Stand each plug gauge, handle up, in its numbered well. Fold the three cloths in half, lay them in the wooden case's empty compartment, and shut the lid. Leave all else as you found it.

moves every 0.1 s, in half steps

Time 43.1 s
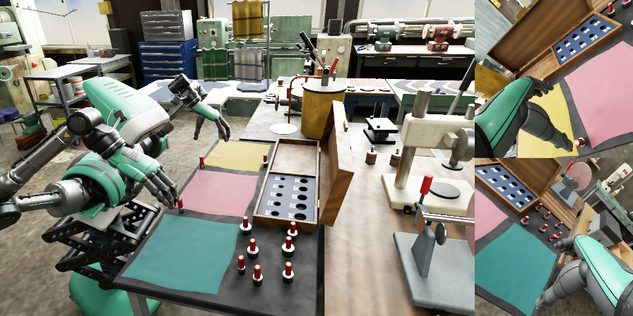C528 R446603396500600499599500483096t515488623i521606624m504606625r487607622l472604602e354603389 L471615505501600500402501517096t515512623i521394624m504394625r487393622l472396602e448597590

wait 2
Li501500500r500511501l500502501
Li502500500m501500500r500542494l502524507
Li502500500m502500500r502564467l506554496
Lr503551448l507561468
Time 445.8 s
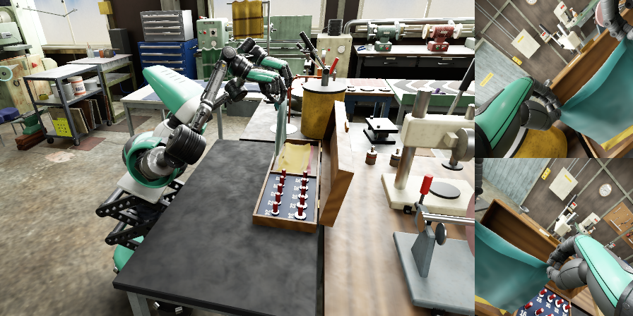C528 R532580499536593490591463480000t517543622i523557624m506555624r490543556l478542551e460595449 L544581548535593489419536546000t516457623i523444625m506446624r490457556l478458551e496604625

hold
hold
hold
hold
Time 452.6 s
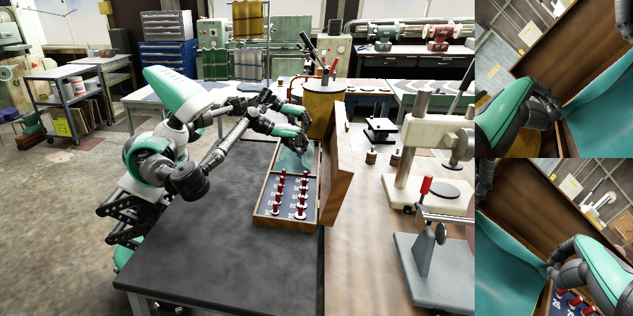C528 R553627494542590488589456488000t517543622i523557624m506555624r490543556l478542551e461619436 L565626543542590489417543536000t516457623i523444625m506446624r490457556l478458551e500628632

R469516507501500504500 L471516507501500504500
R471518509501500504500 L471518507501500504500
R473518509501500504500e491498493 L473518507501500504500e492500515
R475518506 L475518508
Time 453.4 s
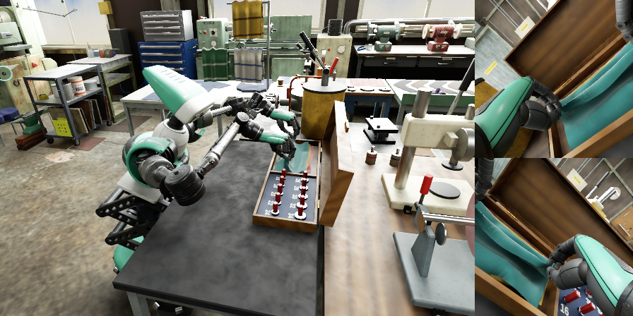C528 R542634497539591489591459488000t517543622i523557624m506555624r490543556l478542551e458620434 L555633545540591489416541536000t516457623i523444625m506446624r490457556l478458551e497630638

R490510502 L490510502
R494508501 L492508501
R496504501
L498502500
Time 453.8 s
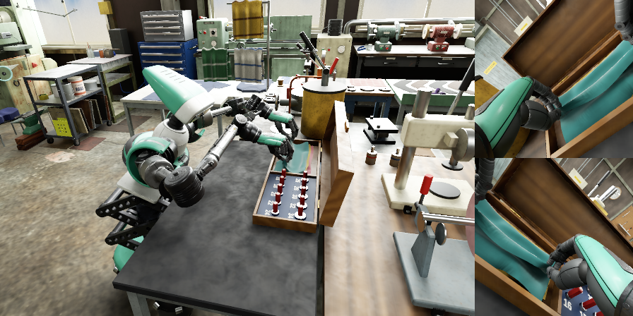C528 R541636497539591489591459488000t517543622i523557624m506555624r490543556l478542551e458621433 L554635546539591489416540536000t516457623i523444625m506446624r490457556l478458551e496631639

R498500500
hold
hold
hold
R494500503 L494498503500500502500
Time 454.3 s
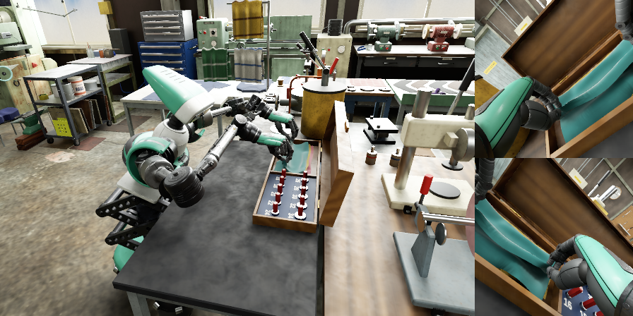C528 R541636497539591489591460488000t517543622i523557624m506555624r490543556l478542551e458621433 L554636546539591489416540536000t516457623i523444625m506446624r490457556l478458551e496631639

R490500504502500502500 L490500504
R488502504503500504500 L490504504501500504500
R490506504503502506500 L492506503501500506500
R496508503504502510500 L498508502502500510500
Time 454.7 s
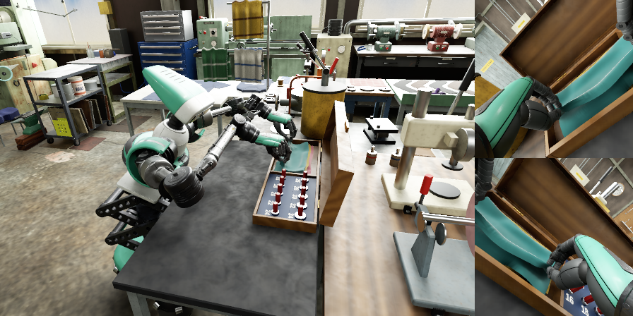C528 R539638498536593490592463486000t517543622i523557624m506555624r490543556l478542551e458621433 L552637546536593490415537536000t516457623i523444625m506446624r490457556l478458551e496631639

R504508501502500512500 L504508499504500512500
R506506499502498510500 L506506497504500510500
R506504497503500508500 L506504497501500506500
R504502497t499502499i500499499m500500499r500499502l500499501 Lt500497498i500502498m500500499r500501502l500501501
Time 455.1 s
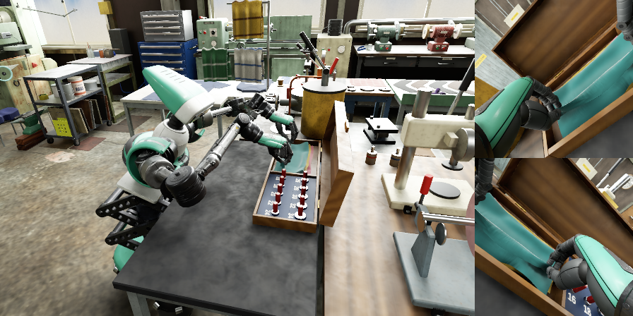C528 R540639498530595492594469486000t517543622i523557624m506555624r490543556l478542551e459621434 L553638546530595491412531537000t516457623i523444625m506446624r490457556l478459551e497631638

Rt499491502i501506501m501508501r500498506l501499503 Lt499509501i500494500m500492501r500501504l501501503
Rt498483503i501510501m501513502l501498507 Lt499517502i501488501m500487502r500503507l501502507
Rt499483502i501510501l501499505 Lt499518502i500488501m500488501r500502508l500501505
Rt499489501r500500502l500499503 Lt499511501r500501505
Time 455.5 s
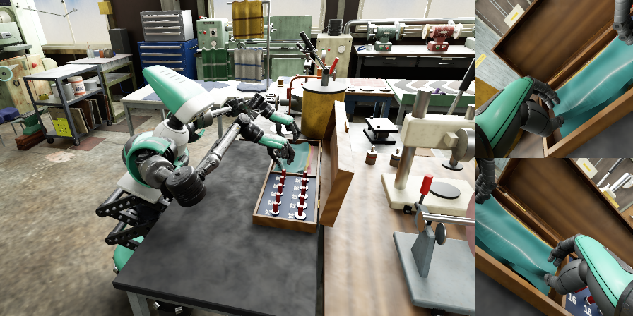C528 R540639498530595492594469486024t515528624i524567625m507567626r490541562l479540557e459621434 L553638546530595491412531537025t515473624i524433625m506433625r490460564l478461557e497631638

Rt500496500m500502500r500500502l500500502 Li500498500r500500502l500500502
Lt500501500m500499500r500500501
Rr500500502l500500502 Lr500500501
R500494500r500500502 L500494500l501500501
R498488500 L500488500
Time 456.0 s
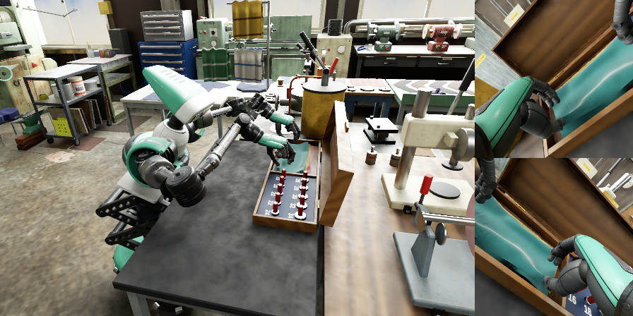C528 R540639498530595492594469486028t515525624i524568625m507568626r490541564l478539559e459621434 L553638546530595491412531537028t515475624i524432626m506432625r490460566l479461559e497631638

R498482500r500500502 L498480500
R498474500 L496474501
R496464501e499480504 L494468503500500502500
R494454499 L492464503503500504500
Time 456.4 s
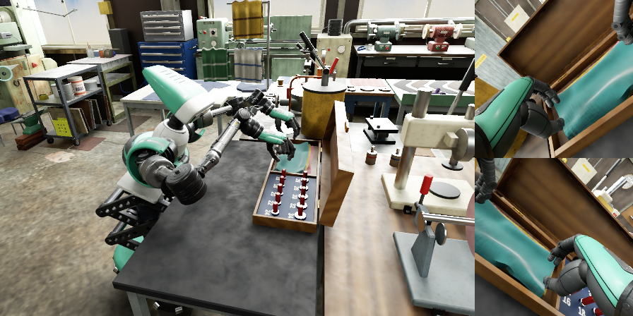C528 R540635498530595492594469486028t515525624i524568625m507568626r490541566l478539559e459619435 L552634546530595491412531537028t515475624i524432626m506432625r490460566l479461559e498629637

R491444495 L483460507503500506500e499474496
R487436492t500497500i500503500m500503500 L473460510501500508500e496474501
R485434492 L466460514501500508500e494476503
R485434492498500498500 L464460514501500508500
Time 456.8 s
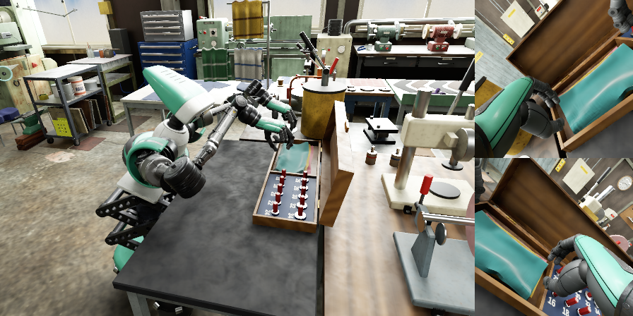C528 R537621497530595492594469486032t515523624i524570625m507570626r490541566l478539559e458614436 L547625549525597493411526537028t515475624i524432626m506432625r490460566l479461559e497623636

R487438492498500498500 L466466516503500508500
R490438491499500496500 L466468516503500506500
R490440491499500496500e493476505 L464468518501500506500
R490440491499500496500e493474507 L465470520501500506500
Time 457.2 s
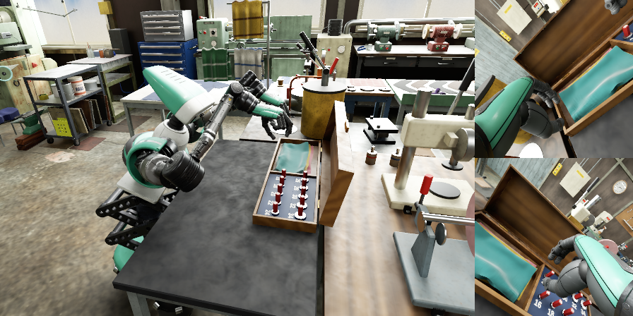C528 R535608495532594492593467486034t515522624i524571625m507571626r490541566l478539559e458609437 L540618552520598494410521538028t515475624i524432626m506432625r490460566l479461559e496620637

R491442493497500496500e495478507 L465472520501500506500
R493448493497500496500e497480509 L465476520501500508500
R493452493499500496500 L469478519
R493458493499500496500 L470482517503500506500
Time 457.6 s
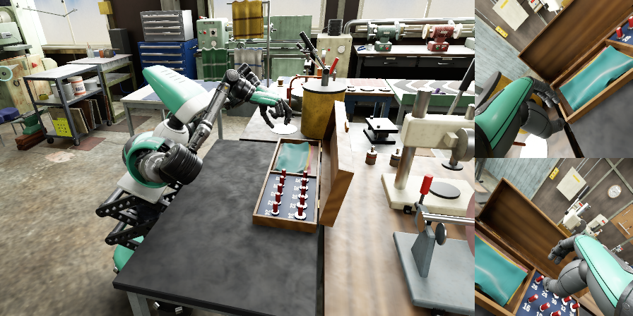C528 R533596493534593491593465487034t515522624i524571625m507571626r490541566l478539559e457605439 L532613557516599495409517538028t515475624i524432626m506432625r490460566l479461559e494617639

R495466495 L474486514
R497474494500500498500 L480488511501500504500
R497482496500500498500 L487492510
R500488498 L493494507
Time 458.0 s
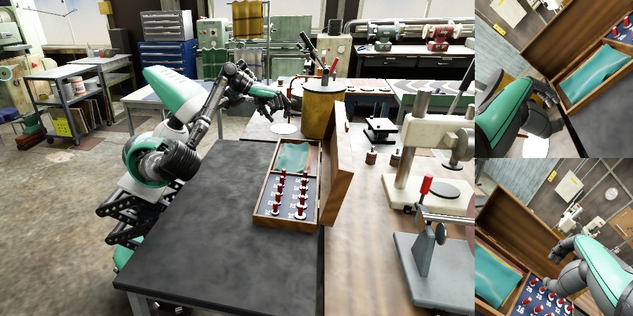C528 R533591492536593490592463487034t515522624i524571625m507571626r490541566l478539559e456603440 L528611559514599496409514538028t515475624i524432626m506432625r490460566l479461559e493616640

R500492500 L494498503
hold
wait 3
L500498500
R500502500
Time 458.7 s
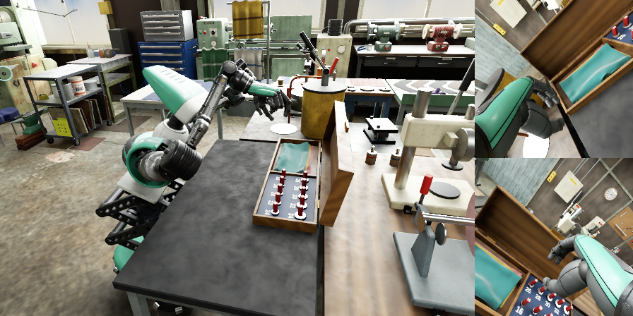C528 R533590492536593490592463487034t515522624i524571625m507571626r490541566l478539559e457603440 L527611560514599496409514538028t515475624i524432626m506432625r490460566l479461559e493616640

hold
hold
hold
R508498499t500495500i500505500m500505500
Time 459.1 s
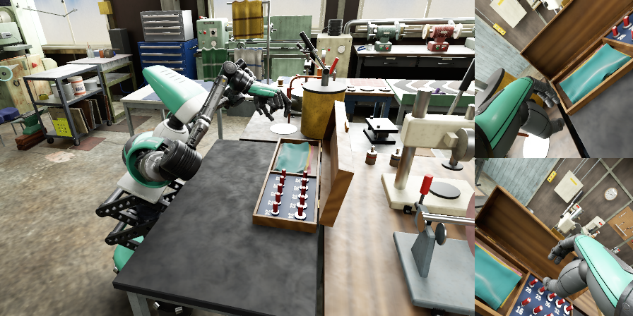C528 R533590492536593490592463487034t515522624i524571625m507571626r490541566l478539559e457603440 L527610560514599496409514538028t515475624i524432626m506432625r490460566l479461559e493616640

R517500495500502498500t500489500i500511500m500511500
R531502493t500487500i500513500m500513500
R543502489502504498500
R557502487501504496500t500495500
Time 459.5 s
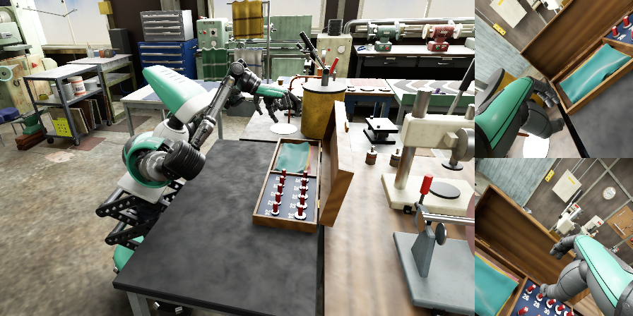C528 R541590490537592490591462485060t515510624i524584625m507584626r490541566l478539559e459603441 L527610560514599496409514538028t515475624i524432626m506432625r490460566l479461559e493616640

R566504485501504496500e517500515
R572504484501504496500
R572502482501506494500
R574504482501506494500
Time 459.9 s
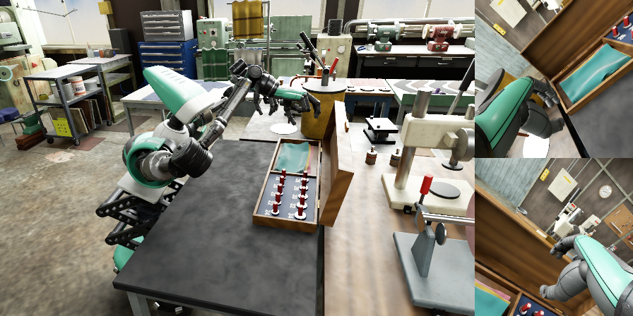C528 R556591486539591489590460481062t515508624i524585625m507585626r490541566l478539559e464604446 L527610560514599496409514538028t515475624i524432626m506432625r490460566l479461559e493616640

R574504482501504494500
R574504484501504496500
R572502484501506496500e524496535
R568502485501506494500
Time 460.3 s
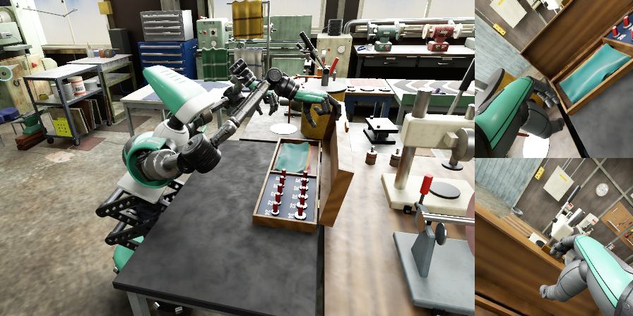C528 R572592482541591489588458477062t515508624i524585625m507585626r490541566l478539559e470604452 L527610560514599496409514538028t515475624i524432626m506432625r490460566l479461559e493616640

R562502486499504494500
R553508487499502496500
R541510489
R527508493
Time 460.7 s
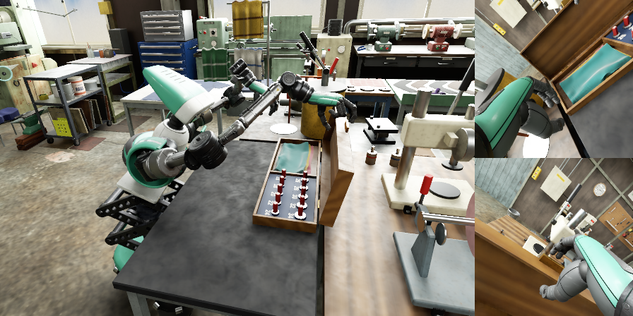C528 R583594479542590488587457476062t515508624i524585625m507585626r490541566l478539559e474605459 L527611560514599496409514538028t515475624i524432626m506432625r490460566l479461559e493616640

R515506495
hold
hold
hold
R498502500
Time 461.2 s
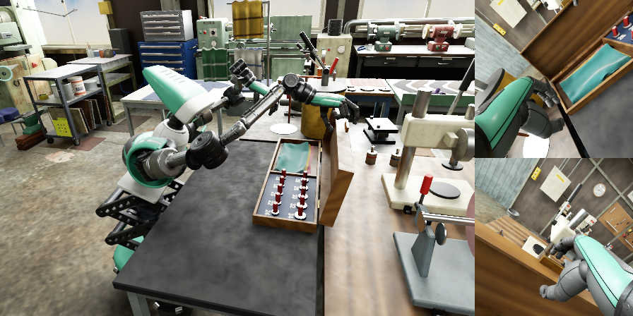C528 R584595479542590488587456476062t515508624i524585625m507585626r490541566l478539559e475605460 L527610560514599496409514538028t515475624i524432626m506432625r490460566l479461559e493616640

R498506500
R498510500
R496510501
R496510501
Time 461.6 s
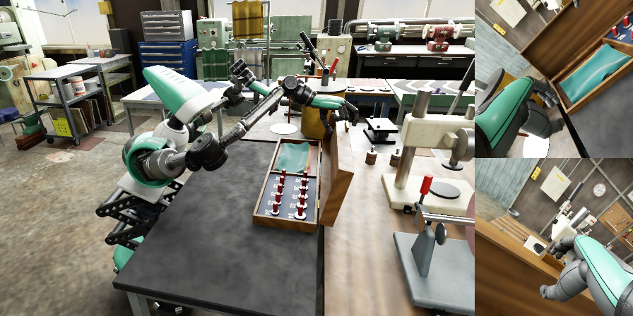C528 R584597479542590488587456476062t515508624i524585625m507585626r490541566l478539559e475606459 L527610560514599496409514538028t515475624i524432626m506432625r490460566l479461559e493616640

R496510501
R496510501
R494508501
R492502503
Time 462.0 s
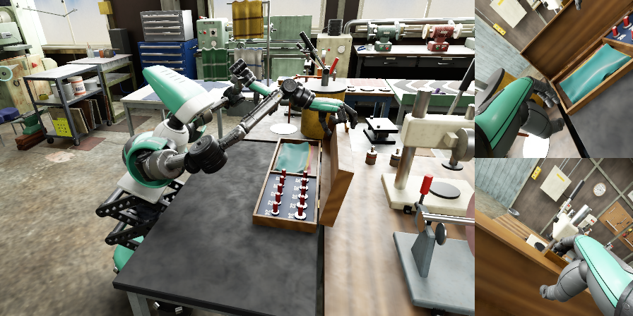C528 R583599479543590488587456476062t515508624i524585625m507585626r490541566l478539559e474608457 L527610560514599496409514538028t515475624i524432626m506432625r490460566l479461559e493616640

R490498504500502502500
R488494504
R488492504503500504500
R490492502503500506500
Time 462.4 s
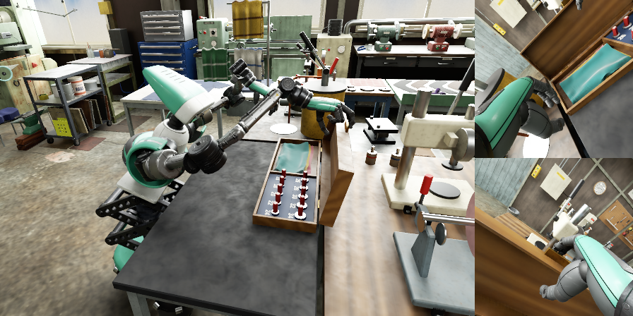C528 R581599480541591488587457475062t515508624i524587625m507585626r490541566l478539559e474607457 L527610560514599496409514538028t515475624i524432626m506432625r490460566l479461559e493616640

R488492502501500506500i499498500
R488492504501500504500
R488492504501500504500
R488492504501498504500i500497500m499500499
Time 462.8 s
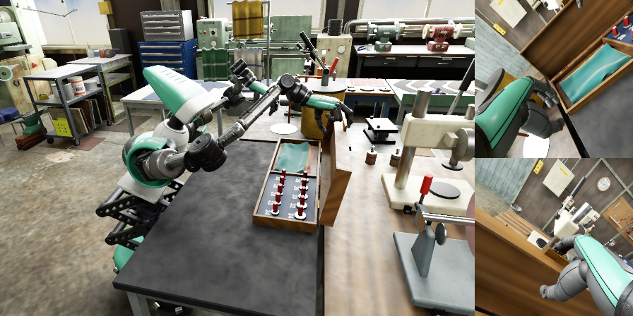C528 R579598481537592489589461475063t515508624i524587625m507586626r490541566l478539559e474606458 L527610560514599496409514538028t515475624i524432626m506432625r490460566l479461559e493616640

R488492504501498504500i500497500
R488492502501500504500i500497500
R488492502501502504500i500497500m500499500e494486503
R488492504503500506500
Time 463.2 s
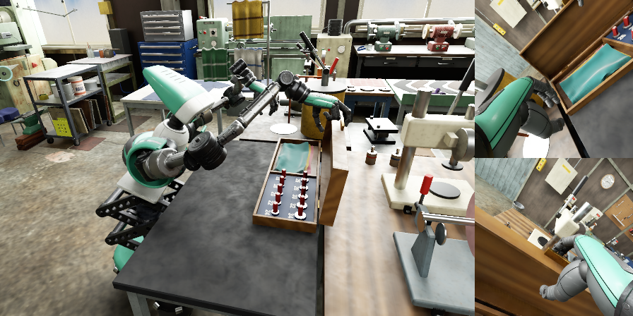C528 R577597481534593490590464475063t515508624i524586625m506586625r490541566l478539559e474604458 L527610560514599496409514538028t515475624i524432626m506432625r490460566l479461559e493616640

R488490504503500506500
R488492502501500506500
R488492502501500504500
R488492504501500506500m500498500
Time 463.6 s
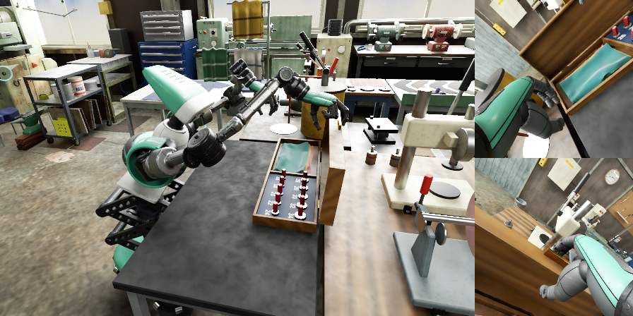C528 R575595482530595491591469474062t515508624i524586625m506586625r490541566l478539559e473603459 L527611560514599496409514538028t515475624i524432626m506432625r490460566l479461559e493616640

R488492504501500506500t500501500m500499500
R488492504501500506500t500504500i500497500m500498500r500500499
R488492502503500506500t500501500i500498500r500499500
R488492502503500508500
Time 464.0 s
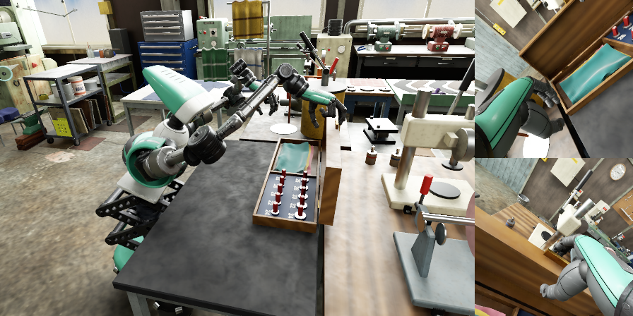C528 R573594482526596493593473474060t515510624i524585625m506585625r490540566l478539559e473601461 L527610560514599496409514538028t515475624i524432626m506432625r490460566l479461559e493616640

R488492504501500508500
R488492504501500508500t500502500
R490492504501500506500t500501500m500498500
R490492502501500508500i500498500m500497500
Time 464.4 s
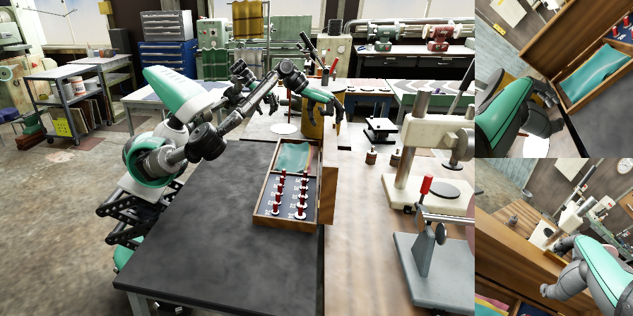C528 R570593483520598494594479474059t515511624i524585625m506585625r490540566l478539559e474599464 L527610560514599496409514538028t515475624i524432626m506432625r490460566l479461559e493616640

R488492504503500508500t500499500i499497500
R488494504503500506500
R490494502501500506500m501497500
R492496501
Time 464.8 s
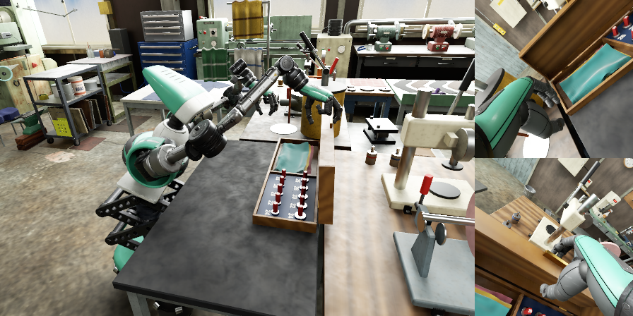C528 R568592484515599496595484473058t515510624i523584625m506584625r490540566l478539559e474598466 L527610560514599496409514538028t515475624i524432626m506432625r490460566l479461559e493616640

R494498503500500502500
Ri500498500
R498498500
Ri501498500
Rt500501500m499498500
R500498500t500506500i500497500m499497499r500501499
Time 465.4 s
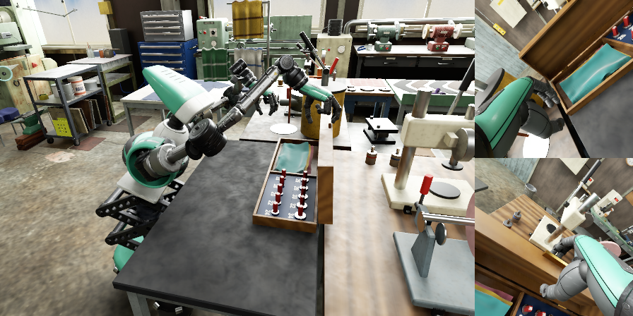C528 R568592484514599496595485473057t515510624i524583625m507583626r490540566l478539559e474598467 L527610560514599496409514538028t515475624i524432626m506432625r490460566l479461559e493616640

Rt501510499i499495500m499495499r500500497l501500497
R500498500500500498500t501511499i499495500m500494499
R500498500t500505500i500497500m500496500r500500497
R500498500500500498500t500503500i500497500r500500497l501500498
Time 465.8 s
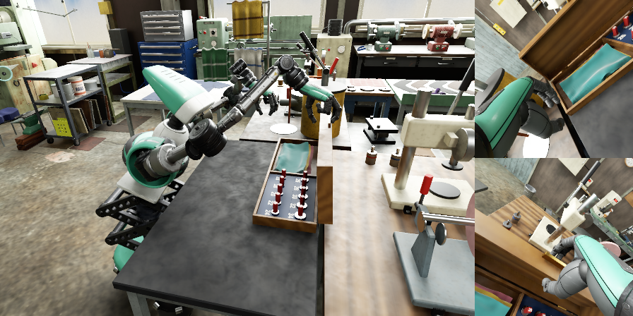C528 R568592484515599496595485473044t516520624i523579625m506579625r491540563l479539556e474598467 L527610560514599496409514538028t515475624i524432626m506432625r490460566l479461559e493616640

R500498500t500499500i500499500m500499500r500500497l500500498
R500498500500500498500t500502500i500498500m500498500r500500497l500500498
Rt500499500i500499500m500499500r500500497l500500498
R500498498499500496500t500501500m500499499r500500497l500501498
